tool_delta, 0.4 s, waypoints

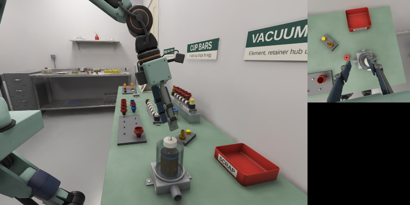R 44 181 420, 29 96 -1, 29 -10 -95, 58. Camera 366, 0 29 96, 100 0 0

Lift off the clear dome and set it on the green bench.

R476539522498508541500
